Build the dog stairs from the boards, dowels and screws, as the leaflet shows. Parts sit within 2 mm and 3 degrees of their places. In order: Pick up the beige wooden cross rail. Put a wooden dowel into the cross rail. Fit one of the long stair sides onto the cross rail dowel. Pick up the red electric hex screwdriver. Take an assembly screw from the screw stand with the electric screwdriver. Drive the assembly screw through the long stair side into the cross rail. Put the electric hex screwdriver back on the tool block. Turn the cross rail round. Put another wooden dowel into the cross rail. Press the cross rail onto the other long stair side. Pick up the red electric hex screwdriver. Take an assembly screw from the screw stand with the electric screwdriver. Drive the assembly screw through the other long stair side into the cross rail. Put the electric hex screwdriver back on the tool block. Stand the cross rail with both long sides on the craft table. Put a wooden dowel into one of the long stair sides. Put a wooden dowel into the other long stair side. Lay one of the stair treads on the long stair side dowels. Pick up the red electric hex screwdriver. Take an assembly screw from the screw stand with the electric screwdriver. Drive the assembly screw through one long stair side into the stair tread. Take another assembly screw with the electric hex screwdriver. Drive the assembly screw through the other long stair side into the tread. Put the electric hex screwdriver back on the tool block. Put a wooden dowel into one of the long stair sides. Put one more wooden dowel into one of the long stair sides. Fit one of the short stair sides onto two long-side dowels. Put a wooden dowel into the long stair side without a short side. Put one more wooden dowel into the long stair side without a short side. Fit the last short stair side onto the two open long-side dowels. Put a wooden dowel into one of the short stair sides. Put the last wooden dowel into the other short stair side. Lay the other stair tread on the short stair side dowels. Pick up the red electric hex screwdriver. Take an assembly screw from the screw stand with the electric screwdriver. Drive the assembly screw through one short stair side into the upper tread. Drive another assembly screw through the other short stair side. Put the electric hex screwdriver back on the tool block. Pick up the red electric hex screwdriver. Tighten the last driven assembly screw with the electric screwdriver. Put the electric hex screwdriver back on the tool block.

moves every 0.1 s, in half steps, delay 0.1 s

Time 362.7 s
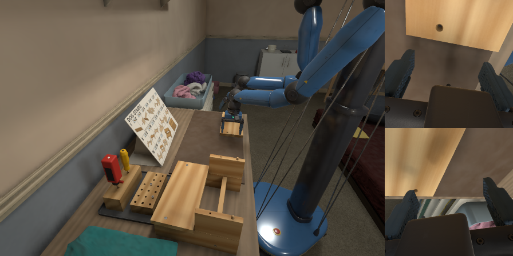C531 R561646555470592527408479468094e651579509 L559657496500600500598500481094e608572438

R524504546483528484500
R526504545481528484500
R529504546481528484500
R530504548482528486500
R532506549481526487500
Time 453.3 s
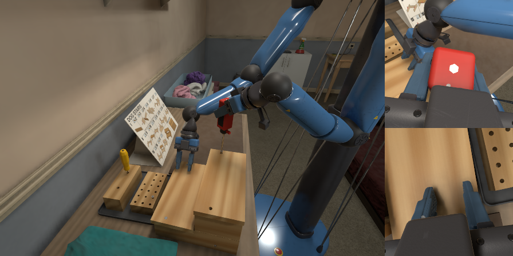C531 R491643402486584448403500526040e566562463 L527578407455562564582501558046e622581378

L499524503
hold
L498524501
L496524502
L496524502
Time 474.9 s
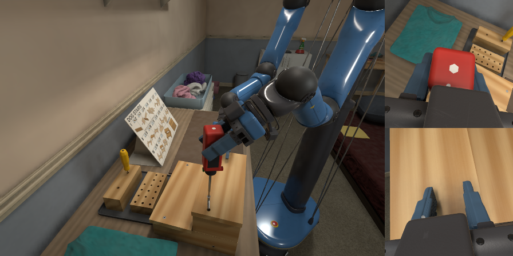C531 R527619393480568429404500527041e592566492 L507569341422562492492502600046e605571393

L496542497
L494546496
hold
hold
L492522497
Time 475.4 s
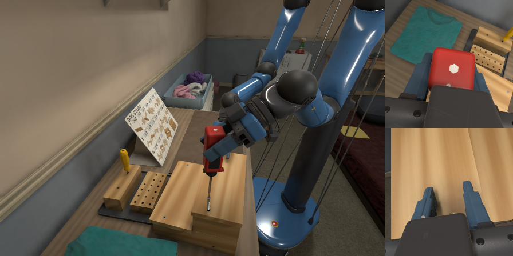C531 R527619393480567429404500527041e592567492 L507573341422562492492503600046e606572394

hold
hold
hold
L499510503
L498516501
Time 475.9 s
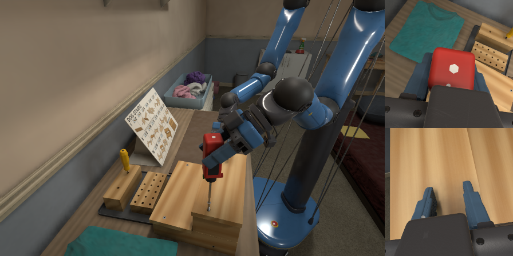C531 R527619393480568429404500527041e592567492 L507574340423563491491503600046e606572394

L497518499
hold
L498520501
L496520502
L496522502
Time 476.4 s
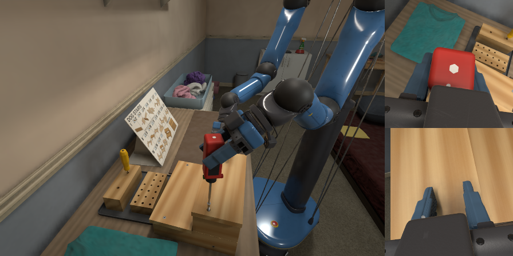C531 R527619393480568429404500527041e592567492 L507575340422562491491503600046e606572394

hold
L496522502
L496522502
L496524502
hold
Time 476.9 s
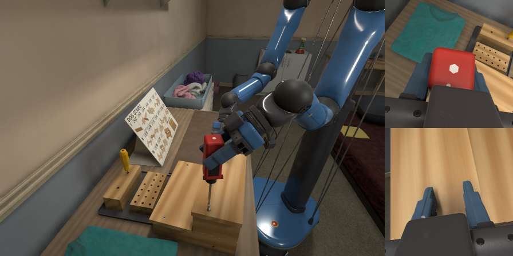C531 R527619393480568429404500527041e592567492 L507575340422562490490504599046e607572394

L496524502
hold
L496524502
L496526502
hold
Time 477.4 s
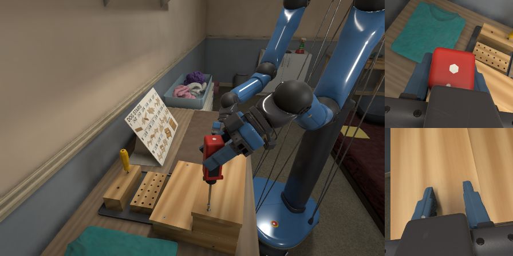C531 R527619393480568429404500527041e592567492 L507576340422562490490504599046e607572394

L495526503
L495526503
L496528502
hold
L496528502
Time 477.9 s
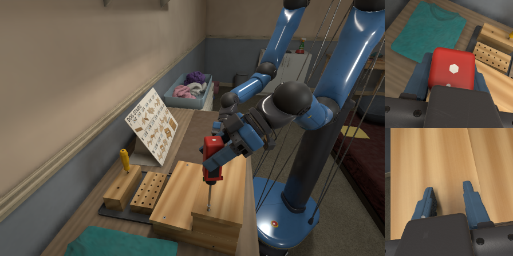C531 R527619393480568429404500527041e592567492 L508577340422562490490504599046e607572395

hold
L495528503
L495528503
hold
L497528504
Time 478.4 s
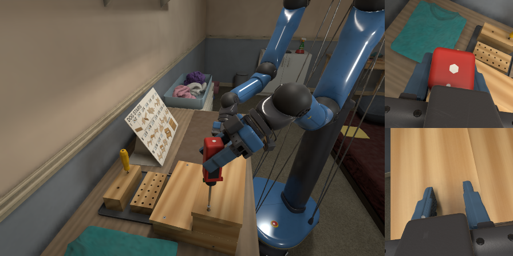C531 R527619393480568429404500527041e592567492 L507577340422562490490504599046e607572395

L497528504
L495530503
L495530503
hold
L495530503
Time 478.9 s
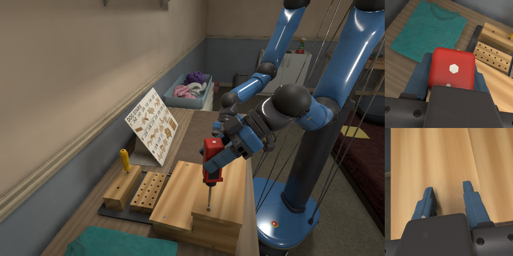C531 R527619393480568429404500527041e592567492 L508578340422562489490504599046e607572395

L495530503
L495530503
L496530502
L495532503
hold
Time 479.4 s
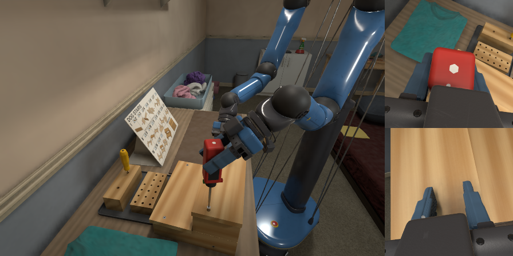C531 R527619393480568429404500527041e592567492 L508578340422562489489503599046e608573395

L495532504
hold
L495534503
L495534503506506495500
L495534503
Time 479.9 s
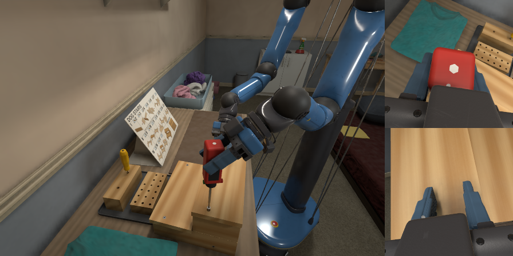C531 R527619393480568429404500527041e592567492 L508579340422562489489504599046e608573395

L495534503
L495536503
hold
hold
hold
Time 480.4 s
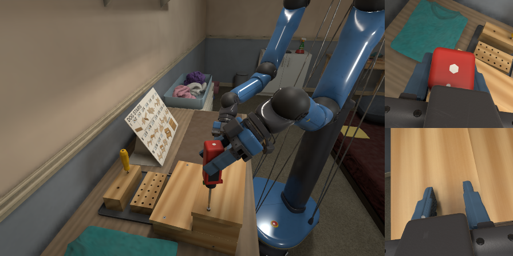C531 R527619393480568429404500527041e592567492 L508579340422562489489504599046e608573396

hold
hold
hold
hold
hold
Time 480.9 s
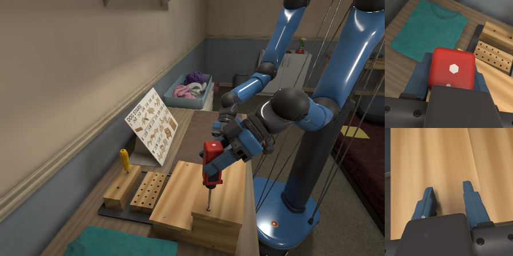C531 R527619393480568429404500527041e592567492 L508580340422562489489504599046e608573396

hold
hold
hold
hold
hold
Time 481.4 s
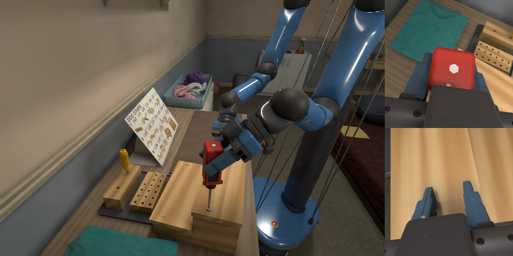C531 R527619393480568429404500527041e592567492 L507580340422562489489504599046e608573396

hold
L496530502
L495532504
hold
L495532503
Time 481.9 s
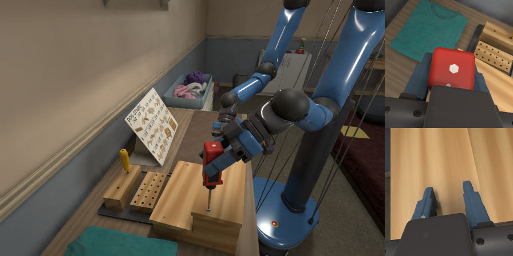C531 R527619393480568429404500527041e592567492 L508580340422562489489504599046e608573396

hold
hold
hold
hold
L496534502
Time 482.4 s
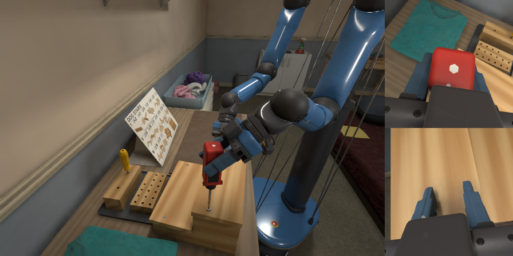C531 R527619393480568429404500527041e592567492 L507580340422562489489504599046e608573396

L495536503
L495536503
L495536503
hold
hold
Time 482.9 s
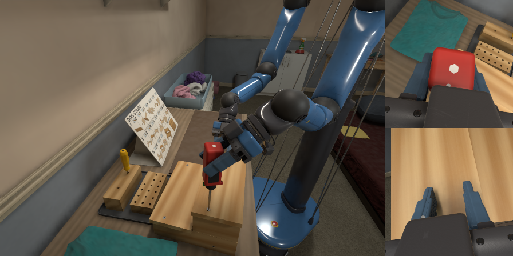C531 R527619393480568429404500527041e592567492 L508581340422562489488504599046e608573396

hold
hold
hold
L495536503
L495538503
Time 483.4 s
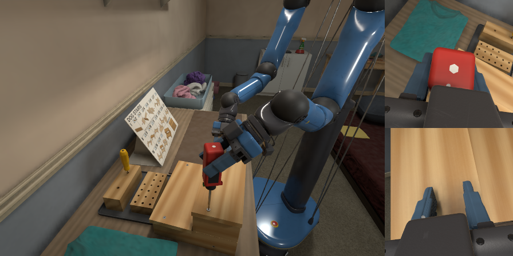C531 R527619393480568429404500527041e592567492 L508581340422562489488503599046e608573396

hold
hold
hold
hold
hold
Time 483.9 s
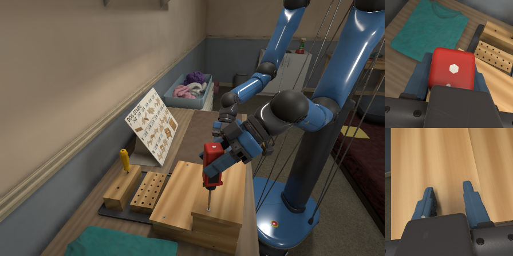C531 R527619393480568429404500527041e592567492 L508581340422562488488504599046e608573396

L495524503
L495510503
L495496503
L497484504
L500482504
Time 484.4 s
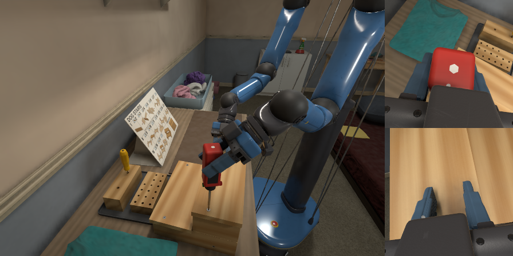C531 R526619392480568429404500527041e592567492 L507581340423563490490503599046e608573396

hold
hold
hold
hold
hold
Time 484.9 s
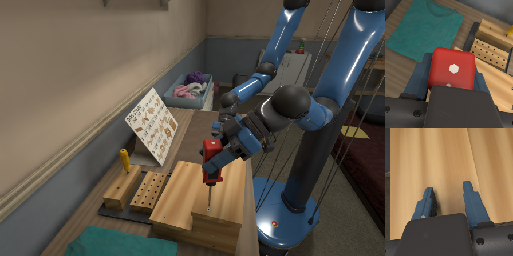C531 R527619393480568429404500527041e592567492 L507579341423564493492501600046e607572394

hold
L496502497
L496504495
hold
R504514503
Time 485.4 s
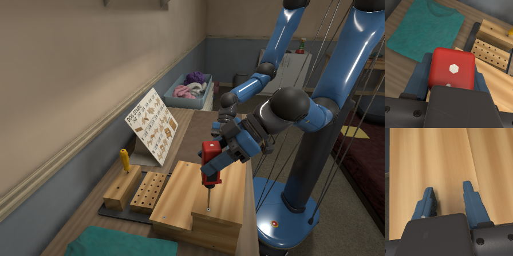C531 R527619393480568429404500527041e592567492 L506580340423564493492501600046e606572394

hold
hold
R504494503 L499478498
R504474503 L500456500
R500458500 L501450502
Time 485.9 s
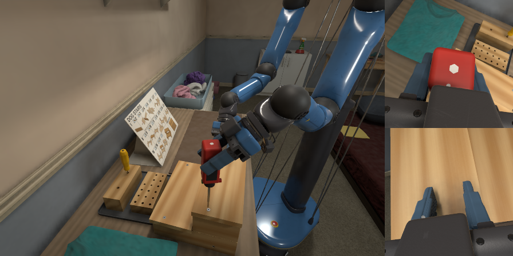C531 R527618393480568430404501527041e592567492 L506577340423564493492501600046e606572394

R501460502 L502458504
R503474501 L501472502
hold
hold
R500500500
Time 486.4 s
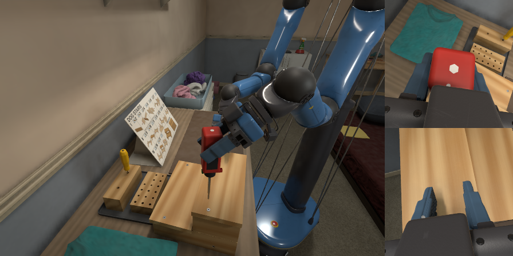C531 R527612393481569430404501527041e593567493 L506570340423564493492501600046e603570391

hold
hold
L504496503
L505494506
L505494506
L504496505
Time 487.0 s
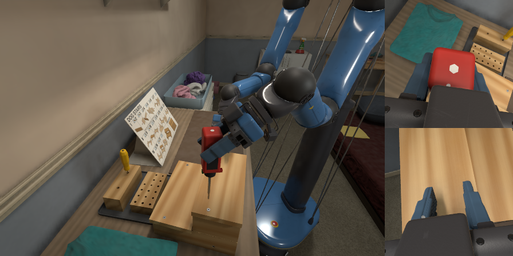C531 R527612393481569430404501527041e593567493 L506570340423564493492501600046e604570392

hold
hold
hold
B502501496
B508502488
B515504477
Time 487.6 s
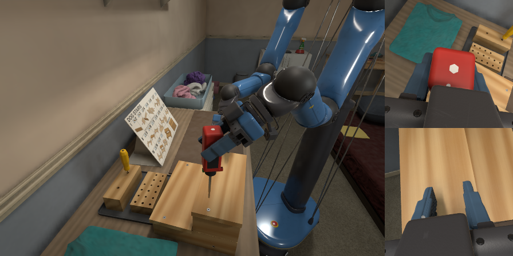C531 R526611394480569430404501528041e592567493 L505569342423564494493501600046e601570392

L494500501 B522505467
B527506459
B530507455
B530507453
B529506455
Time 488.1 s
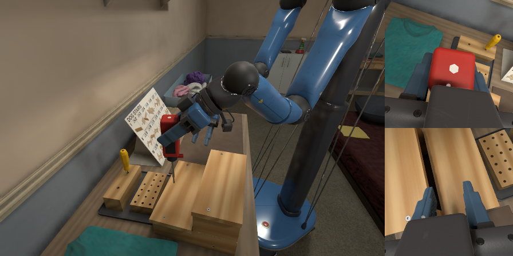C531 R504612406471569433408501540041e583567497 L477569357423564503505501600046e581570395

B526506459
B521505466
B515503476
B508502487
hold
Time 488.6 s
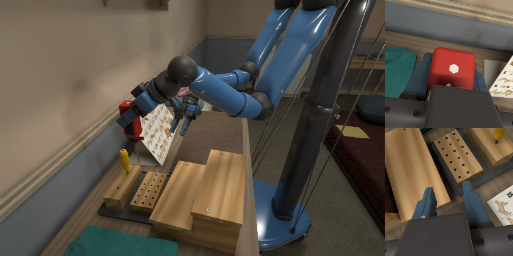C531 R483612424463569438415501552041e574567502 L449570379424564514519501598046e557570402

hold
hold
hold
hold
hold
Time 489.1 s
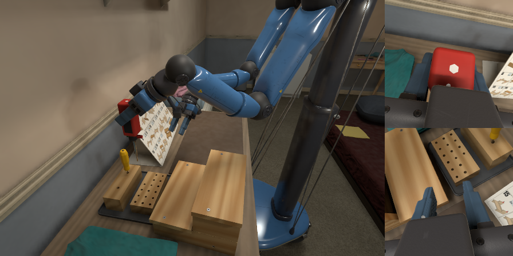C531 R483611425462569438415501553041e574567502 L449569380424564515520501598046e556570402

hold
hold
hold
hold
R492496502495506494500 L483522506
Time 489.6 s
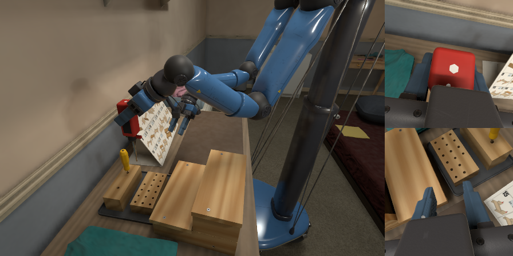C531 R482612425462569438415501553041e573567502 L448569380424564515520501598046e556570402

R481494502490510485500 L460548510
R474494501485514478500 L446566513
R473494500483518475500 L439574512
R475492499483520475500 L438578514503500501500
R479490499482520477500 L441574515
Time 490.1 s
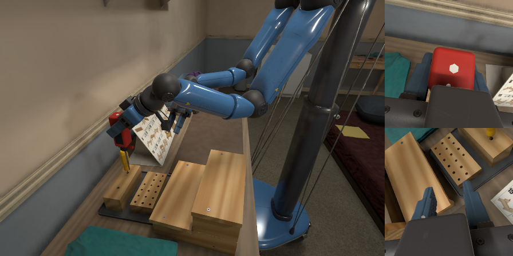C531 R478611425465568435423519561041e568564501 L437583382425564515520501598046e553568403

R484490499481520478500 L445572515500498500500
R484492499481522478500 L451570513
R483492497482522477500 L467560509500498500500
R483492497482522477500 L485546505
R483492497482522480500 L496524502
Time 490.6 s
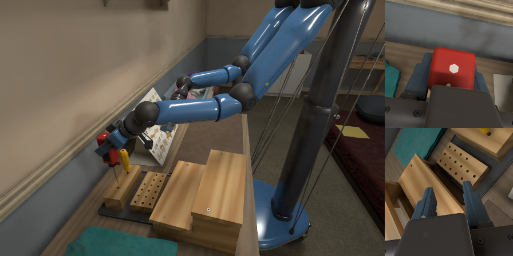C531 R472609424467564431443545569041e562560501 L423603386424564515519500598046e543562403

R484490499482522480500
R484490499483522479500
R484492499482522477500 L503496501
R482492500482520477500
R480492501482520477500
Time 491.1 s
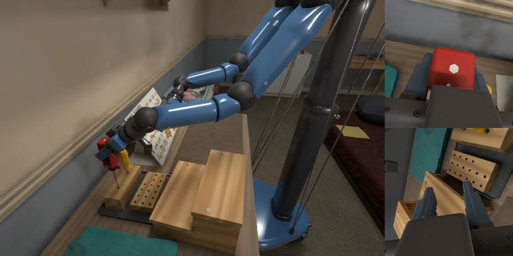C531 R467607423464559427470566569041e559556500 L422607386424564515519500598046e542562403

R482490500481522478500
R482490500482522480500
R483490502483522479500
R481488502482522477500
R480488501482520477500
